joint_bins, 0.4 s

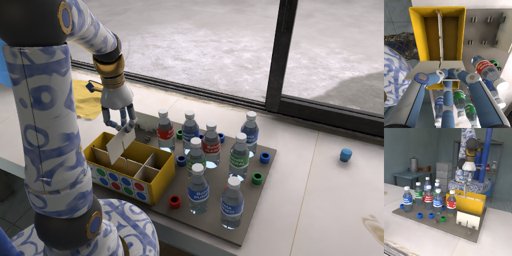R joints -24 9 17 118 -3 53 56, 343 233 200, 0 0 -100, 97 -24 0, 0, tips 0 -7 146, 6 3 146, -9 5 147. Torso joints 589. Base. Camera -18 -388 748, 56 54 -63, 67 -74 -3

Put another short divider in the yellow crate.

119 125 129 140 111 114 153 0 128 128 128 128 128 128 128 128 128 128 128 128 128
